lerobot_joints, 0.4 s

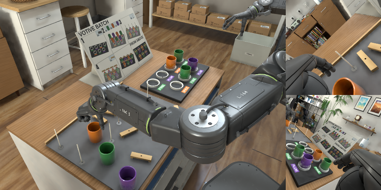R joints 82 71 -84 93 138 -52 -46, 520 -256 187, -3 44 -90, 59 73 34, 81, tips 13 -10 103, 18 89 104, 3 90 105, -11 90 102, -24 88 86. L joints 114 99 -121 89 76 -46 17, 432 612 91, 0 0 -100, -93 -36 0, 70, tips 12 2 105, 20 -81 106, 5 -80 106, -8 -34 55, -18 -33 50. Torso joints 633. Base. Camera -129 807 662, 63 -46 -62, -59 -81 1
{"right_j1.pos": 82.1, "right_j2.pos": 71.3, "right_j3.pos": -84.2, "right_j4.pos": 93.2, "right_j5.pos": 138.5, "right_j6.pos": -52.0, "right_j7.pos": -45.7, "right_grip.pos": 100, "right_thumb_x.pos": 12.5, "right_thumb_y.pos": -10.4, "right_thumb_z.pos": 103.3, "right_index_x.pos": 17.7, "right_index_y.pos": 89.0, "right_index_z.pos": 104.3, "right_middle_x.pos": 3.3, "right_middle_y.pos": 89.6, "right_middle_z.pos": 105.3, "right_ring_x.pos": -10.5, "right_ring_y.pos": 89.9, "right_ring_z.pos": 102.2, "right_little_x.pos": -23.6, "right_little_y.pos": 87.9, "right_little_z.pos": 85.8, "left_j1.pos": 113.8, "left_j2.pos": 99.2, "left_j3.pos": -121.3, "left_j4.pos": 89.4, "left_j5.pos": 75.9, "left_j6.pos": -46.2, "left_j7.pos": 17.2, "left_grip.pos": 87, "left_thumb_x.pos": 12.2, "left_thumb_y.pos": 2.0, "left_thumb_z.pos": 104.7, "left_index_x.pos": 19.7, "left_index_y.pos": -80.7, "left_index_z.pos": 105.7, "left_middle_x.pos": 5.2, "left_middle_y.pos": -80.3, "left_middle_z.pos": 105.6, "left_ring_x.pos": -8.2, "left_ring_y.pos": -33.9, "left_ring_z.pos": 55.3, "left_little_x.pos": -18.0, "left_little_y.pos": -32.9, "left_little_z.pos": 50.1, "t1.pos": 633.2, "forward.pos": 0.0, "left.pos": 0.0, "turn_left.pos": 0.0}

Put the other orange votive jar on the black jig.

{"right_j1.pos": 82.1, "right_j2.pos": 71.4, "right_j3.pos": -84.2, "right_j4.pos": 93.2, "right_j5.pos": 138.5, "right_j6.pos": -52.0, "right_j7.pos": -45.7, "right_grip.pos": 100, "right_thumb_x.pos": 12.5, "right_thumb_y.pos": -10.3, "right_thumb_z.pos": 103.3, "right_index_x.pos": 17.8, "right_index_y.pos": 89.0, "right_index_z.pos": 104.3, "right_middle_x.pos": 3.3, "right_middle_y.pos": 89.6, "right_middle_z.pos": 105.3, "right_ring_x.pos": -10.6, "right_ring_y.pos": 89.9, "right_ring_z.pos": 102.2, "right_little_x.pos": -23.7, "right_little_y.pos": 87.8, "right_little_z.pos": 85.8, "left_j1.pos": 111.2, "left_j2.pos": 97.5, "left_j3.pos": -124.8, "left_j4.pos": 87.7, "left_j5.pos": 76.2, "left_j6.pos": -40.2, "left_j7.pos": 18.7, "left_grip.pos": 73, "left_thumb_x.pos": 12.4, "left_thumb_y.pos": -4.0, "left_thumb_z.pos": 104.8, "left_index_x.pos": 19.7, "left_index_y.pos": -75.3, "left_index_z.pos": 105.7, "left_middle_x.pos": 5.2, "left_middle_y.pos": -72.4, "left_middle_z.pos": 105.6, "left_ring_x.pos": -8.2, "left_ring_y.pos": -33.1, "left_ring_z.pos": 54.6, "left_little_x.pos": -18.0, "left_little_y.pos": -33.0, "left_little_z.pos": 49.6, "t1.pos": 633.2, "forward.pos": -0.1, "left.pos": 0.1, "turn_left.pos": 0.0}
